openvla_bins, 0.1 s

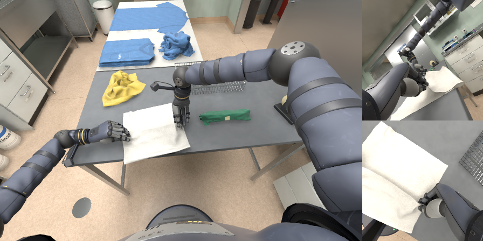R -13 17 676, 6 97 22, -16 -21 96, 0, tips 13 45 124, 22 52 126, 2 48 125, -12 47 121, -28 49 109. L -228 75 637, 75 25 61, -63 55 55, 0, tips 12 -45 124, 22 -49 125, 3 -52 126, -13 -47 122, -27 -49 110. Base. Head -6 54. Camera 1441, 0 -58 -81

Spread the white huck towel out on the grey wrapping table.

128 128 131 125 129 127 0 128 128 128 128 128 128 128 128 128 128 128 128 128 128 128 127 128 130 128 127 127 1 128 128 128 128 128 128 128 128 128 128 128 128 128 128 128 128 128 128 128 128
